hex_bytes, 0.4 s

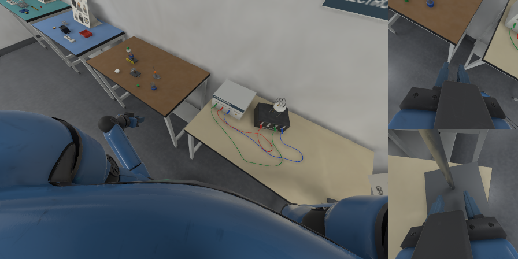R 823 831 -81, 63 75 -19, -28 0 -96, 50. L -324 643 430, 20 75 63, 95 0 -30, 24. Base. Camera 882, 0 87 49, 100 0 0

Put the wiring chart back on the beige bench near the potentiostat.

8B78048D180080080078C800800800800800800BD5800800800
